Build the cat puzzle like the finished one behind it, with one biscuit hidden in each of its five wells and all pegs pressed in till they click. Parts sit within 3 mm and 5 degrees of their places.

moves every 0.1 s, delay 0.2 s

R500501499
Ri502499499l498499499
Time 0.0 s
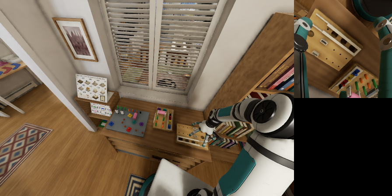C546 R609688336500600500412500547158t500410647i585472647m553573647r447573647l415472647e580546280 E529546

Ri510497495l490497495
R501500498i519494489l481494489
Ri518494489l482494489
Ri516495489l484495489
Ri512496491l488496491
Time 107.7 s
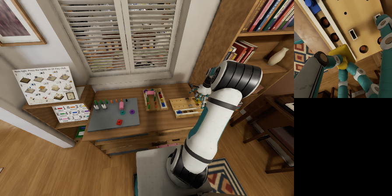C548 R615657393500600499597501526012t500486646i589471645m508512647r492512646l411471645e569548315 E492548

R549526497500498500500
R541536498500498499500
R531544498
R519542499
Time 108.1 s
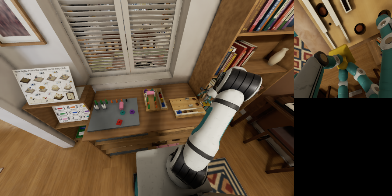C548 R637667393499600498596501528012t500486646i589471645m508512647r492512646l411471645e581558320 E492548

R508533499
R501520499t501520487r511486489
hold
hold
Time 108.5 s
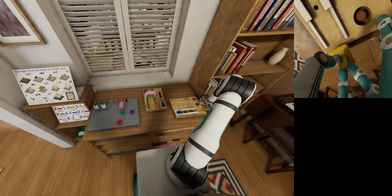C548 R644683393500600498596501529012t500486646i589471645m508512647r492512646l411471645e589569325 E492548

R499500499
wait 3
R498500499
hold
R498500499
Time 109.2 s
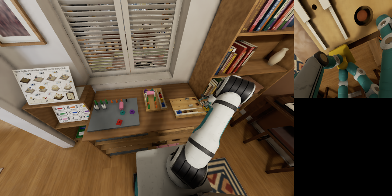C548 R644684393500600499596500529012t500486646i589471645m508512647r492512646l411471645e589569326 E492548

hold
hold
R499504498504499501500
R498507496508499502500
R494505496507500501500
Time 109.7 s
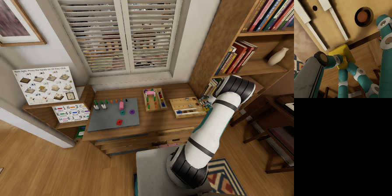C548 R644684393500600499596500529012t500486646i589471645m508512647r492512646l411471645e589569326 E492548

R489502497
R485501498
R484500497
R481501496
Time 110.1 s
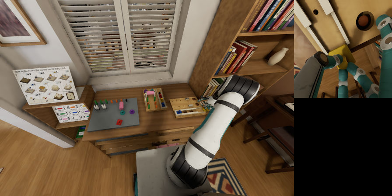C548 R641686392498600507595500530012t500486646i589471645m508512647r492512646l411471645e589566324 E492548

R479502496
R477502496500500501500
R477502496
R479501496
